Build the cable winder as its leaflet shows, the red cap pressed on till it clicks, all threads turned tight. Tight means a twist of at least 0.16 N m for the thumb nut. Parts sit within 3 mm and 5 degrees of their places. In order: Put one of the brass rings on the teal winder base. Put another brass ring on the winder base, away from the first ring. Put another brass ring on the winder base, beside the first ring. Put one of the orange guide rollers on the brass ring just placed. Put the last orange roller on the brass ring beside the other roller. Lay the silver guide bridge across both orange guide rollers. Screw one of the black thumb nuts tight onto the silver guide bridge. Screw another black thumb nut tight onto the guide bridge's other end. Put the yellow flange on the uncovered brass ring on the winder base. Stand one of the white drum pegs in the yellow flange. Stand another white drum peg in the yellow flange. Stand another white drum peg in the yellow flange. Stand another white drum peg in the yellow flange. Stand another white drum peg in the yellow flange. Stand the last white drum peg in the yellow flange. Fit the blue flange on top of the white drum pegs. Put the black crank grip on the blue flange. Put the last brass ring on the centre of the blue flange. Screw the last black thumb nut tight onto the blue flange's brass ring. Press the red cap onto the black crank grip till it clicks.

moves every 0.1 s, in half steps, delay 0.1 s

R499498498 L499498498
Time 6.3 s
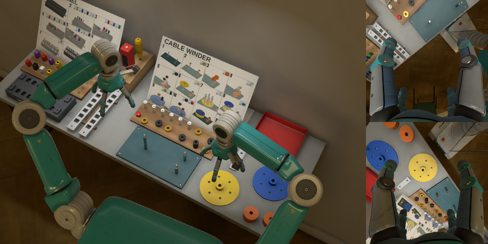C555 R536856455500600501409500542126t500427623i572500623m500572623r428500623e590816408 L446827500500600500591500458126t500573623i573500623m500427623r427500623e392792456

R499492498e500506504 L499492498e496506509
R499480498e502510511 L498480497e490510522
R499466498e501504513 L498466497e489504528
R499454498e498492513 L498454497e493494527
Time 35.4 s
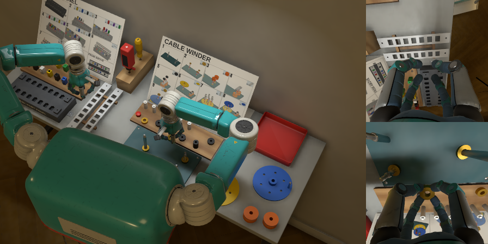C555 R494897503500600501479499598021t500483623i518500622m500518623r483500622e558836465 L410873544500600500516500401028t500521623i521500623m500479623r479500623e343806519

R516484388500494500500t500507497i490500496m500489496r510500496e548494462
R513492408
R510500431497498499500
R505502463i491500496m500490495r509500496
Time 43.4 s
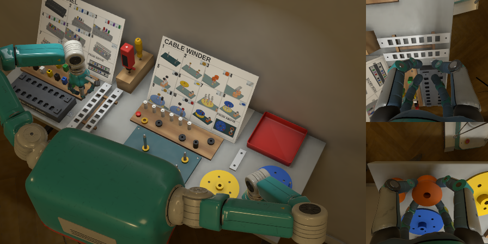C555 R563904436500600500476500597047t500469623i531500622m500531623r469500623e587810380 L410873544500600500516500401028t500521623i521500623m500479623r479500623e343806519

R453460544t500512496i483500495m500482494r518500494
R445474562e522528573
R432482572
R419484572
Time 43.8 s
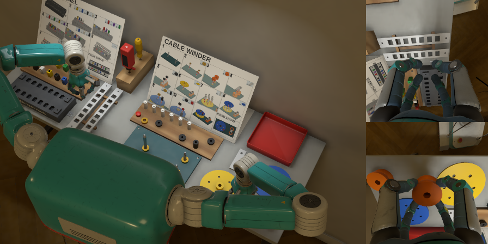C555 R551897448500600500476500597047t500469623i531500623m500531623r469500623e590816394 L410873544500600500516500401028t500521623i521500623m500479623r479500623e343806519

R411486563
R406484557
R401484548
R399484540
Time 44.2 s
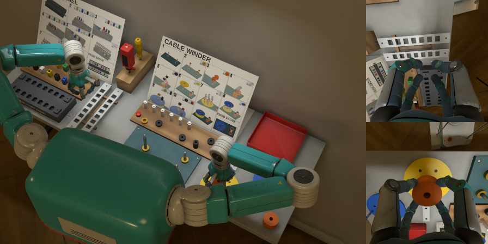C555 R528894462500600500476500597047t500469623i531500623m500531623r469500623e589826421 L410873544500600500516500401028t500521623i521500623m500479623r479500623e343806519

R403484540e459526616
R410484543e449516610
R411486549501500502500t500511496i484500494m500483494r517500494e439512604
R411486554
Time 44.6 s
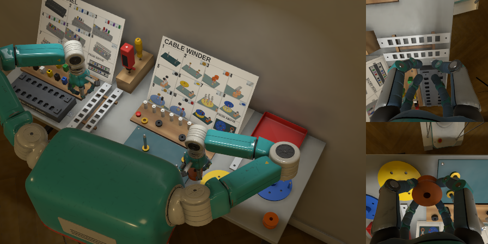C555 R510892471500600500476500597047t500469623i531500623m500531623r469500623e578830445 L410873544500600500516500401028t500521623i521500623m500479623r479500623e343806519

R423494547
R444502535
R473504517
R492500502t500512496i483500494m500482494r518500494
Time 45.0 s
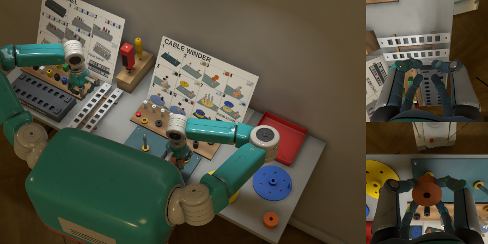C555 R498892479500600500476500597047t500469623i531500622m500531623r469500623e568833458 L410873544500600500516500401028t500521623i521500623m500479623r479500623e343806519

R499498498
hold
hold
R499502498
R499506498
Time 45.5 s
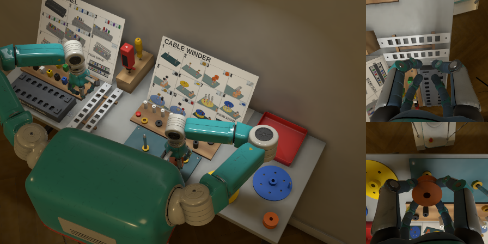C555 R498892479500600500476500597047t500469623i531500622m500531623r469500623e568833458 L410873544500600500516500401028t500521623i521500623m500479623r479500623e343806519

R499506498
R499506498
R499508498
R499508498
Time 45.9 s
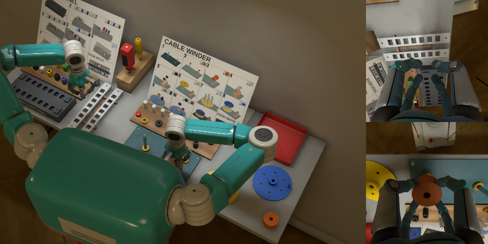C555 R498894479500600500476500597047t500469623i531500622m500531623r469500623e567834458 L410873544500600500516500401028t500521623i521500623m500479623r479500623e343806519

R499508498
R502508499
R502508499
R499506498
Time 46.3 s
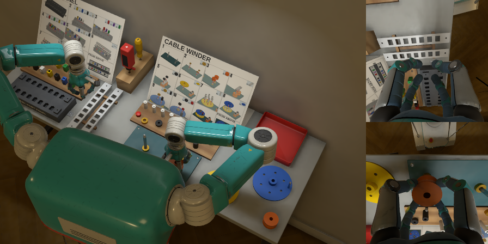C555 R498897479500600500476500597047t500469623i531500622m500530623r469500623e567836457 L410873544500600500516500401028t500521623i521500623m500479623r479500623e343806519

R499506498
R499508498
R499508498
R499506498
